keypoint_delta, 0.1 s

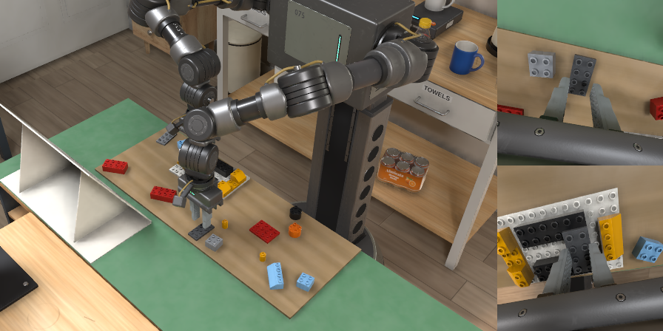R -103 1110 1291, 0 100 0, -77 0 64, 25. L -88 1118 1057, 0 100 0, -73 0 69, 29. Base. Camera 1172, 2 66 75, 100 -3 0

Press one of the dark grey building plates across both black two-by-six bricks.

R500501500481500515519500484 L500500500500500501500500501 B500500500
